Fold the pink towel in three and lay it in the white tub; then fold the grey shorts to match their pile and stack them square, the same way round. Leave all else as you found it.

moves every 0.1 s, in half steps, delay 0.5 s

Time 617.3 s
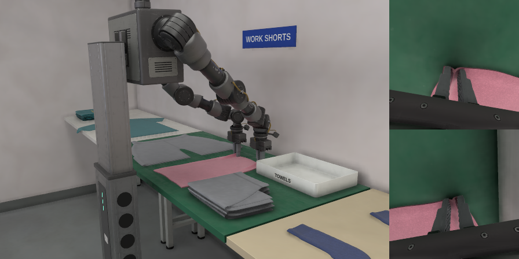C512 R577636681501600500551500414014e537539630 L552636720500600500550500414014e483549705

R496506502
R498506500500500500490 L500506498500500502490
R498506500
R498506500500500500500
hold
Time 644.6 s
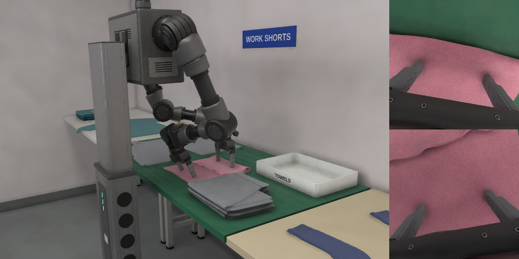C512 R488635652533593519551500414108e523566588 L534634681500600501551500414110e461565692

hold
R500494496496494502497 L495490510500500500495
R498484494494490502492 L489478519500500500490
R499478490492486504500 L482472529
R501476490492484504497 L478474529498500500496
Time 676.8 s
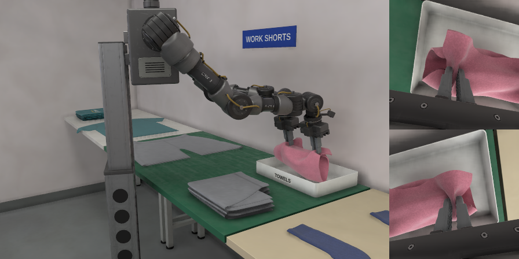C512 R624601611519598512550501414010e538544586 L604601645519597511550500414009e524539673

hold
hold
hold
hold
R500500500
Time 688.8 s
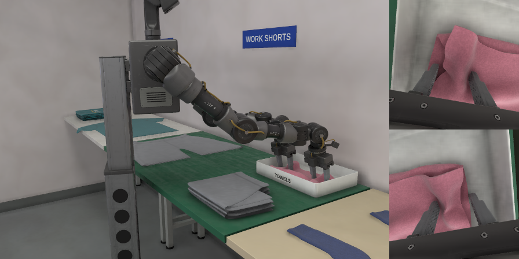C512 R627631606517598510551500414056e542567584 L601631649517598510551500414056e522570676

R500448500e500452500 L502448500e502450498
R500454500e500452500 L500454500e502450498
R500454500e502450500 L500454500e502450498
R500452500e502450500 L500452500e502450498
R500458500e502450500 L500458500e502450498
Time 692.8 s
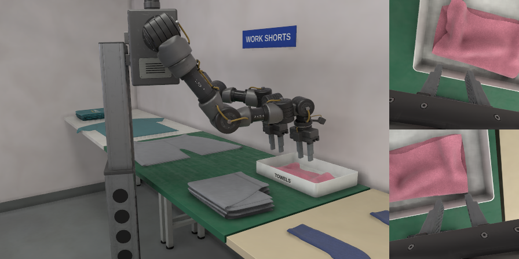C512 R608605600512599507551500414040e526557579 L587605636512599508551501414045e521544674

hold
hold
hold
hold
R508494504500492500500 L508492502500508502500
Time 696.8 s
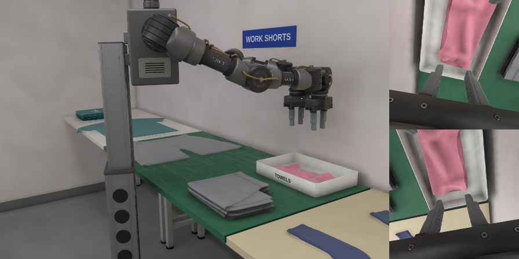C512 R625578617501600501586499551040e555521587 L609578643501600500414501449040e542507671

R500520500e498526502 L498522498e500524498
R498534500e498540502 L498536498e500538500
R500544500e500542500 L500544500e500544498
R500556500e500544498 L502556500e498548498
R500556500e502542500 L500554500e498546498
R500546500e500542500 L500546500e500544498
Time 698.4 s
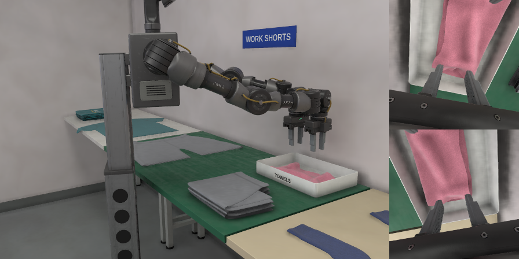C512 R625603617501600501586499551040e555544587 L610602643501600500414501449040e542530671

R500544500e500546500 L500544500e500544500
R500544500e500546500 L500544500e500544500
R500544500e500546500 L498546500e500546500
R498546500e500546500 L498546500e500546500
R500544500e500544500 L500544500e500544500
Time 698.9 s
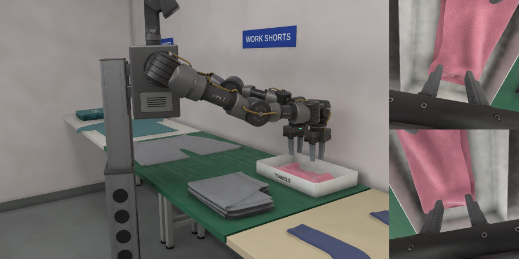C512 R625614617501600501586499551040e555555587 L610613643501600500414501449040e542541671

R500538500e500546500 L500536500e502542500
R500524500e500540502 L500524500e502536502
R498512500 L500512500
hold
R498500500
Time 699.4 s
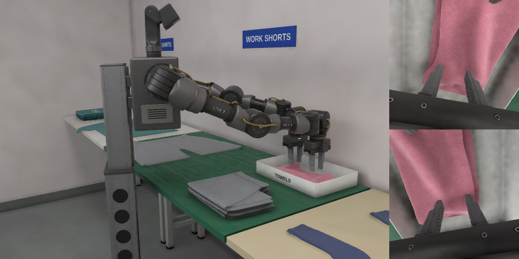C512 R625625617501600501586499551040e555566587 L610624643501600500414501449040e542552671

hold
hold
hold
R500506500 L500506502
R498510500 L498510502
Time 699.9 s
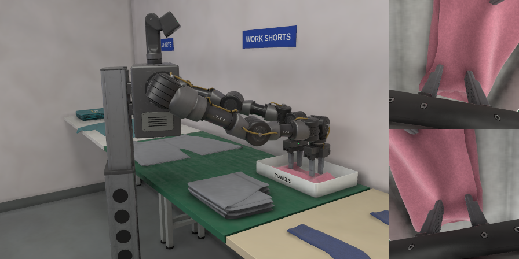C512 R625628617501600501586499551040e555571587 L610627643501600500414501449040e542556671

R498514500 L498514500502502500500
R498514500500500498500 L500516500e494514496
R500514500 L500514498e494514496
R500514498 L498512500e496514500
R502508494 L496506506e498510508
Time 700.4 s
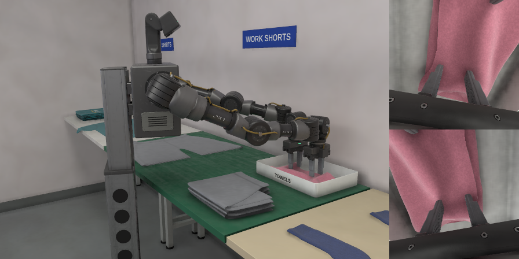C512 R625629617501600501586499551040e555571587 L609629643501600500414501449040e542557671

R505504490 L493504512
R509500486 L491502516
R509502482 L489502517
R511500479 L487502521
R513500477 L487502523
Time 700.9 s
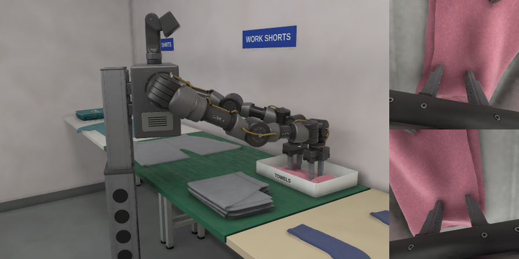C512 R625632616502600501586498551040e554572587 L609631643501600501414501450040e541559671

R515500475 L485502525
R516502473 L484502527
R516502473 L482502529
R515502475 L484502529
R515502475 L482502529
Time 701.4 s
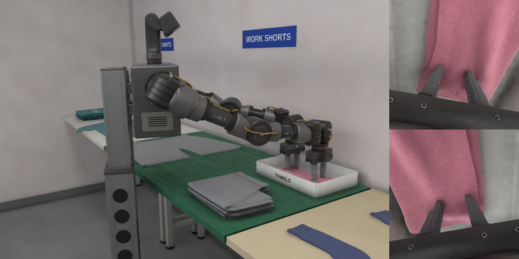C512 R627631612502600501586498551040e556570584 L607631647502600501414502450040e540565675

R515500475 L484502527
R515498477 L485502525
R513498479 L487500523
R513498479 L487502521
R511498481 L487502519
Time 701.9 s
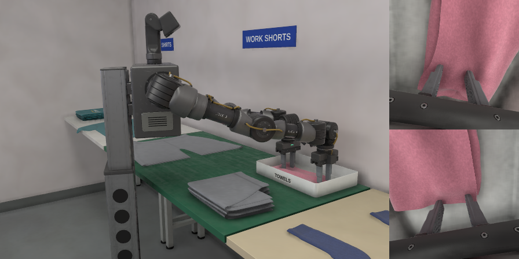C512 R631632606501600501586498551040e559566581 L603631653502600501414502450040e537571679

R509500482 L489502517
R509500486 L491500516
L493500512
R502500498
hold
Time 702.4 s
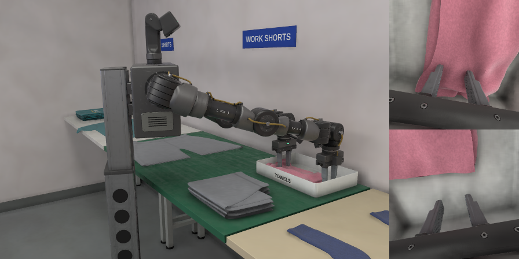C512 R634632600501600501586498551040e561560579 L600632658501600501414502450040e535576681

hold
hold
R500496500 L500498500
R500486500e498494500 L500488500e498488500
R500470500e498478500 L500472500e498472500
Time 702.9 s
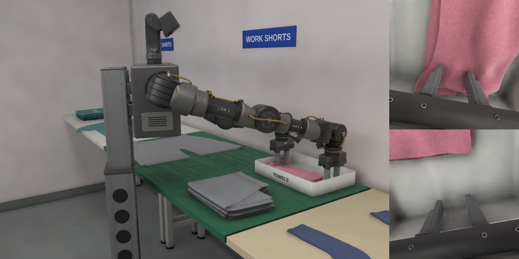C512 R635632599502600501586498551040e562558579 L599631661501600501414501450040e535577681

R498454500e498464500 L498454500e498458498
R496444500e498458496 L498442500e500450496
R498442500e498456496 L498440500e500448494
R500446500e500454498 L500446500e502450498
R500454500e500454500 L500454500e500454500
R500454500e500454500 L500454500e500454500
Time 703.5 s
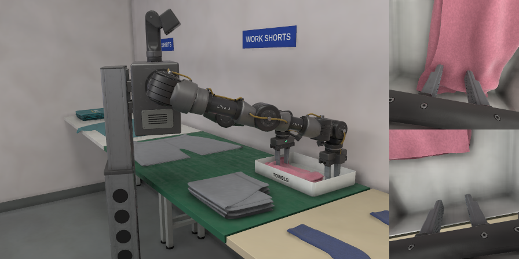C512 R635627599502600501586498551040e562554579 L599627661501600501414501450040e535572681

R498454500e500452500 L500454500e500454502
R498452500e500452500 L498452500e500452502
R500452500e500450500 L500452500e500452502
R500454500e500452502 L500454500e500454502
R500464500e500450504 L500462500e500456506
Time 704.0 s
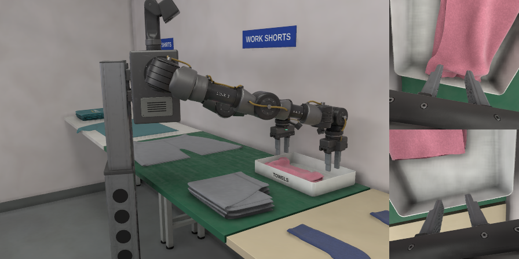C512 R635614599502600501586498551040e562543578 L599614661501600501414502450040e535561680

R498478500e500460504 L500478502e500470506
Re500480502 L498492502e500486504
R500498500
hold
L502498498
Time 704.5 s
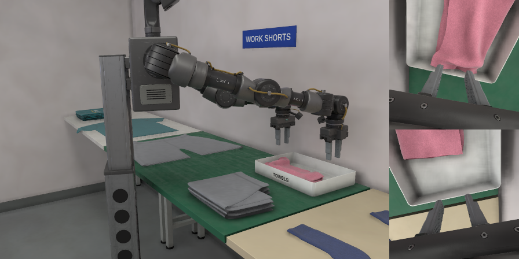C512 R635603599502600501586498550040e562531579 L599603660501600501414502450040e535549680

hold
R498498502500500500503 L500498500500500500503
R493498514 L502498498
R488498527500500500491 L506498496500500498494
R484496539 L510496493
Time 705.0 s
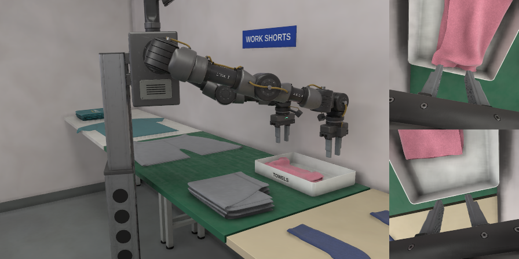C512 R635602599502600501586498551040e562529579 L599602661501600501414501450040e534547681

R479494547500500500487 L513496491500500500487
R473494557 L513494489
R471496562500500500496 L515494487500500500495
R471496562 L515494487
R473494563500500500496 L515494487500500498497
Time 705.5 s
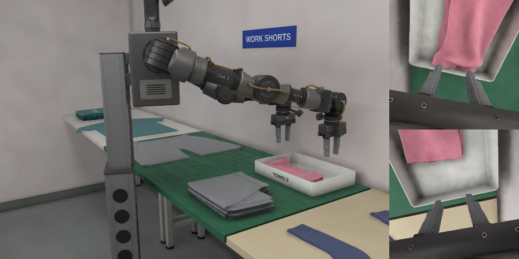C512 R633601603502600501586498551035e560532580 L600602660502600501414502450034e535546681

R473494559 L515494487
R475494555 L515494489
R477496547 L513496491
R484498537 L508496492
R491498522
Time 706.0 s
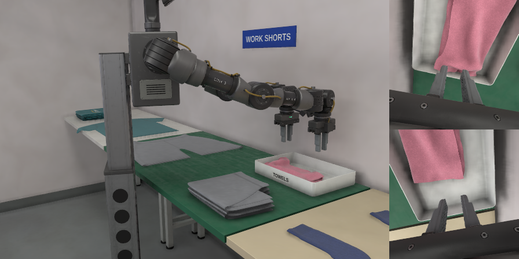C512 R627600617502600501586498550022e556538587 L603600657502600501414502450022e538542681

R495498510500500500503 L502500498500498500503
hold
L500500500
R500500498500500500495 L500498500500500500495
hold
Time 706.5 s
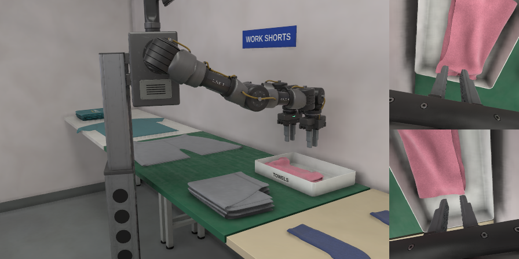C512 R622599628502600501586498550022e554540593 L606599655502600501414502450022e539538680

hold
R500500500500500500505
hold
hold
L498502500
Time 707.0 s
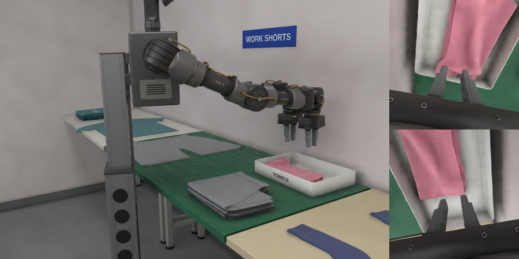C512 R622599628502600501586498550025e553540593 L606599655502600501414502449023e539538680

R500506500e498510502 L498508500e500510502
R500520500e498524502 L500522500e500524502
R498538500e498540502 L500536500e500538502
R500550500e500544500 L500550500e500546502
R502558500e502544500 L500558500e500548502
R502554500e502544500 L500556500e500550502
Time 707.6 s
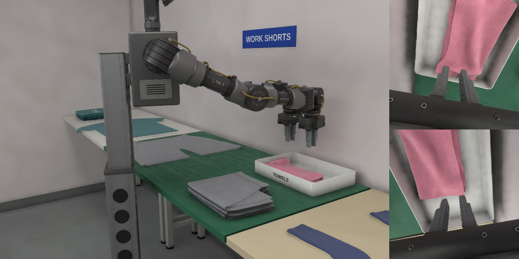C512 R622600628502600501586498550020e553540593 L606600655502600501414502449020e539538680

R500550500e500546500 L500550500e500550502
R498546500e500548500 L500544500e500548500
R498544500e500548500 L500544500e500546500
R500544500e500546502 L500544500e500546502
R500544500e500546502 L500544500e500546500
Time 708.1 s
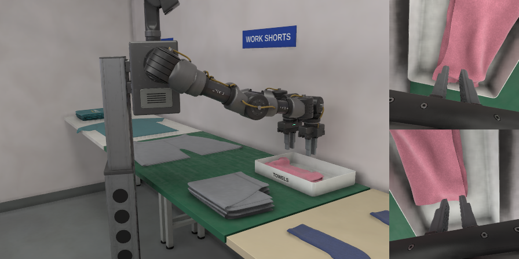C512 R622610628502600501586498550020e553548593 L606610655502600501414502449020e539546680

R500546500e500546502 L500544500e500546502
R500542500e500546500 L500542500e500546500
R500534500e500546502 L500534500e502544500
R500518500e500532502 L500518500e502528500
Re500514502 Le502512500
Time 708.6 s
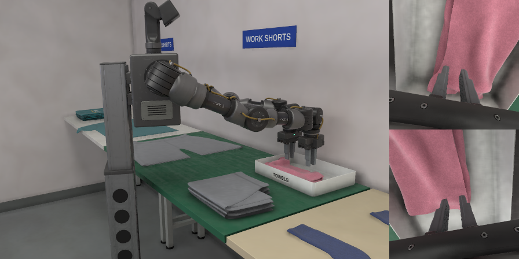C512 R622623628502600501586498550020e553561593 L606623655502600501414502449020e539560680

hold
hold
L498502500
hold
R500504500 L500504500
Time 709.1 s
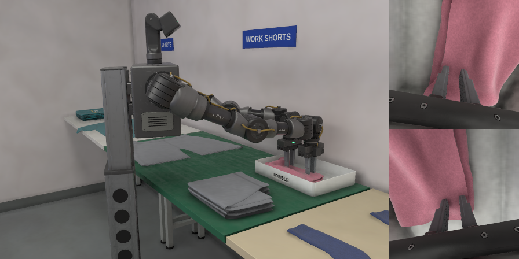C512 R622629628502600501586498550020e553570593 L606629655502600501414502449020e539568680

R500506500 L500510500
R498510500 L498516500
R498510498500500502500 L498520500498502500500
L500518500
L500512500
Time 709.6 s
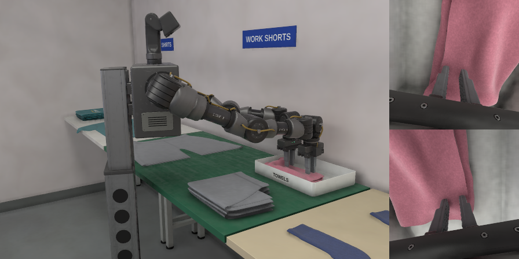C512 R622630628502600501586498550020e553570593 L606629655502600501414502449020e539568680

L500508500
hold
hold
L500504500
hold
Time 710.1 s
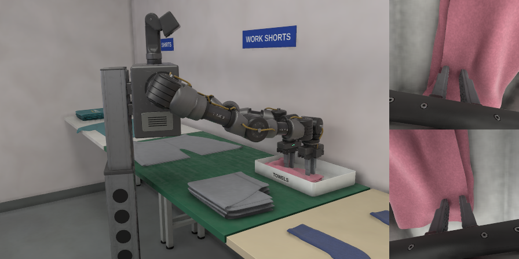C512 R622631627501600501586499550020e554569593 L606633655502600501414502450020e539569680

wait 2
R502502494 L502504494
R505504486 L505504486
R507504480 L505504480
R509502478 L505504476
R509502478 L507504476
R507502478 L507504476
R507502476 L507504476
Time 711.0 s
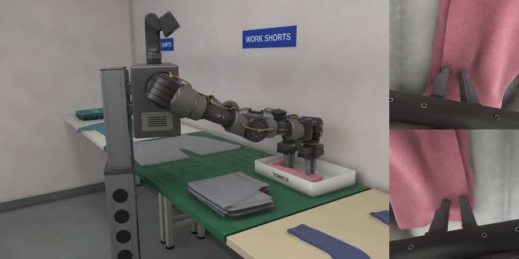C512 R622631627501600501586499550020e554570592 L606633654502600501414502450020e539568680

R507502476 L507504474
R509504476 L507504476
R507504478 L507504476
R507502478 L507504476
R507502478 L507504476
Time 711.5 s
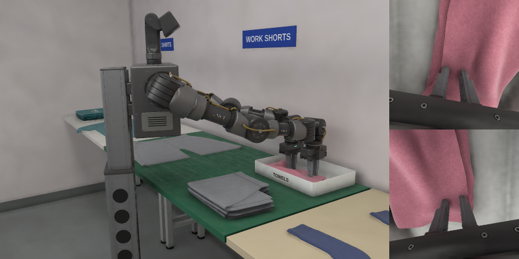C512 R624631622501600501586499550020e555570589 L608633649502600501414502450020e540564676

R507502482 L505504482
L503504488
L502504496
hold
hold
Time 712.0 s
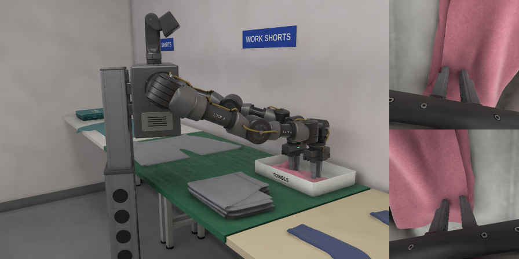C512 R625631616501600501586499550020e555570586 L610633644502600501414502450020e541558671

hold
Le504486496
Le506474492
Le506468492
R500504500 L500500498
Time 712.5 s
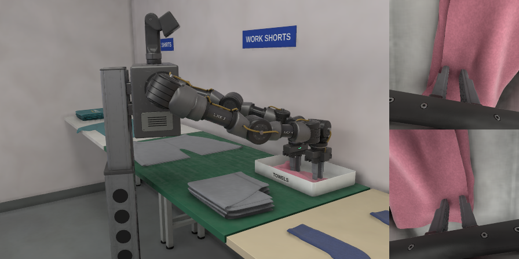C512 R626631615501600501586499550020e556570586 L610633642502600501414502450020e541557669

R500506500 L498496498500498500500
L498494498e502500502
Le500506504
L498500504
L495500510e501506512
L491500518e503512520
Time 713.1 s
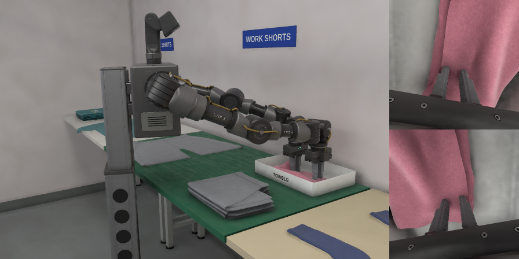C512 R626632615501600501586499550020e556570586 L610633642502600501414502450020e542552668

L487502521e503516526
L487502523500500502500e500520528
L485502523e498524528
L482502527e494534532
L482500529e494534532
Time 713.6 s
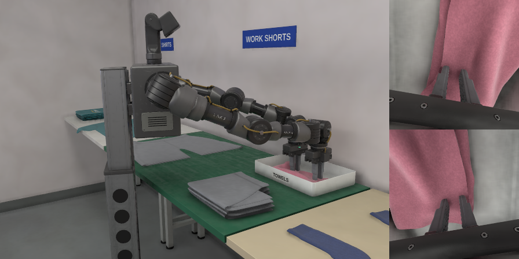C512 R626632615501600501586499550020e556570586 L609632643502600501414502449020e543553670

L482502531
L482502531
L482502531
L482504531
L482504531
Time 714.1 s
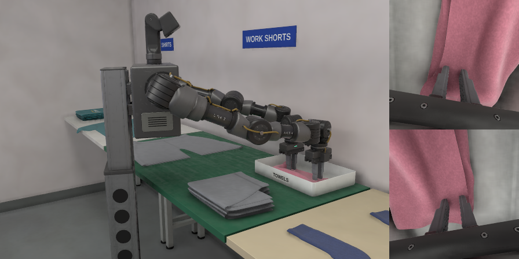C512 R626632615501600501586499550020e556570586 L606632648502600501414502449020e542560677

L482506531
L482504527
R502502498 L484504527
L487504521e492520508
L489504517e486528501
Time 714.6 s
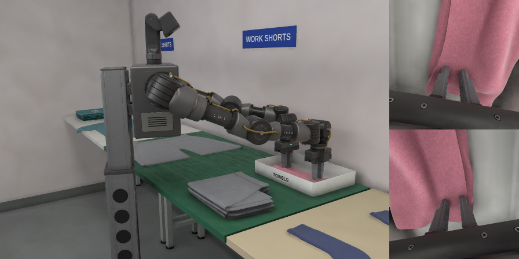C512 R626632615501600501586499550020e556570586 L602632655502600500414502449020e541565683

L489504511e488524497
hold
hold
hold
hold
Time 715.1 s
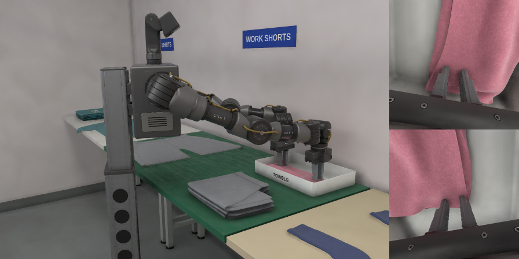C512 R626632615501600501586499550020e556570586 L599632661502600501414502449020e539569686

R500496500500500500504 L500494500500500500505e496506492
R498492500500500500503 L500486498500502502500e495508486
R498488500 L500480496e499500484
R498488502 L503480490500502504505e503490486
R496488502500498502500 L507486486
R496488504500498502508 L509492480500500502504
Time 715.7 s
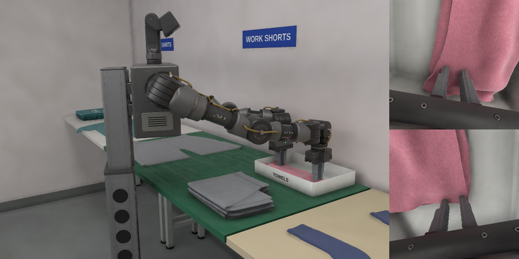C512 R626632615501600501586499550020e556570586 L598632662502600501414502449020e539571685

R494490506 L516498473
R494494508498500500514 L520498465500500500504
R491496510 L520500463
R491496512 L518500467
R491500512 L513500477
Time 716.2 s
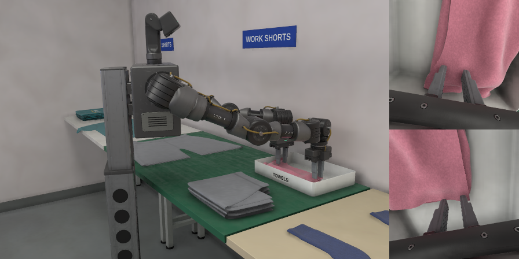C512 R626630615501600501586499551023e555570586 L599628661500600500414500450029e539570683

R494504508 L509504484
R498508506 L504512492
R498508502500500500504 L504516494498500498504
R500506502
hold
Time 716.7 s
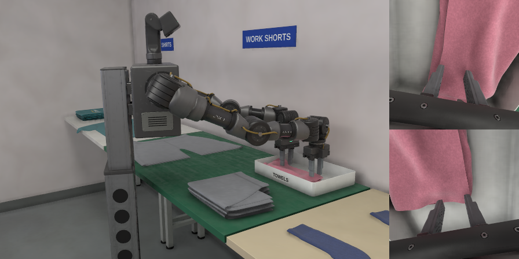C512 R624628617500600500586500551037e554571587 L603628653499600501414499450037e540566679

R500500500 L500500500500500500497
R500500500500500500497
hold
R500500500
hold
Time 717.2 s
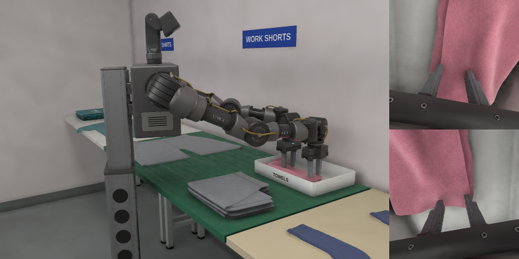C512 R623630618500600500586500551041e554572588 L604630651500600500414500450041e540565678

hold
hold
R498504500 L498504500
R498510500 L498512500
R496516500 L496518500
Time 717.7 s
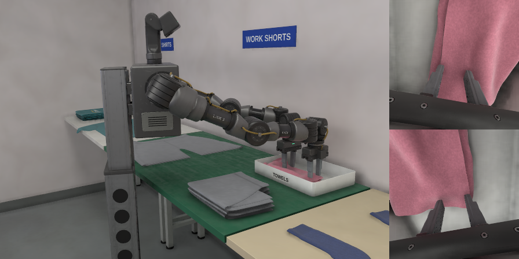C512 R624630618500600500586500551038e554572588 L604630651500600500414500450038e540565678

R496518500 L496522500
R496516500 L498520500
R498512500 L498516500
R500506500
L498510500
R502506498
hold
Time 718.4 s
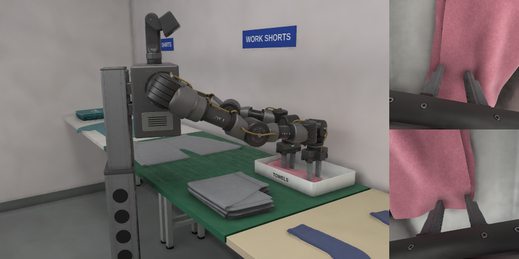C512 R623633618500600500586500551038e554573588 L604633651500600500414500450038e540567678

hold
R500506500
hold
hold
hold
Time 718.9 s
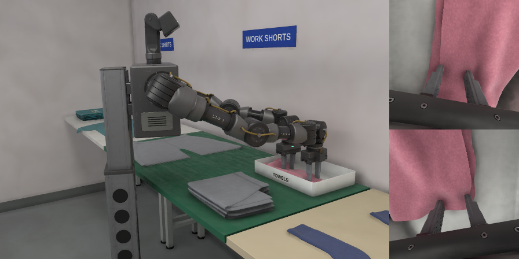C512 R623633618501600500586499551038e554573588 L604633651500600500414500450038e539567678

hold
R502508500 L500508500
hold
R500508498500500502495 L498510500500500502495
hold
R498506498500500500490 L496508500500500500494
R498508498500500500500 L496508500
R496508496500500500497 L496510500500500500496
L496510498500500502500
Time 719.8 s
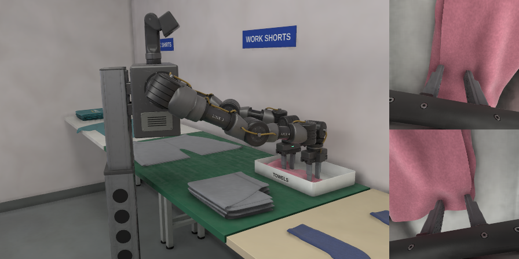C512 R623633618501600500586500551038e554572588 L604633651500600500414500450038e540566678

R496508496500500502494 L496510498500500502495
R496508496 L494508498
R496508496500500502496 L496510500500500502495
R496508498 L496510498
R496508498498500500494 L496510498500500500495
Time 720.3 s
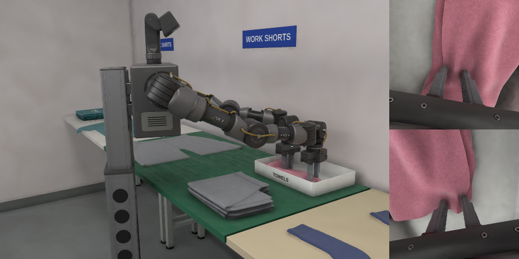C512 R622633618501600501586499551026e553574587 L603633650500600500414500450026e539567678

R496508496 L494510498
R496508496498500502493 L496508500500500502493
hold
R498510498 L498510500
hold
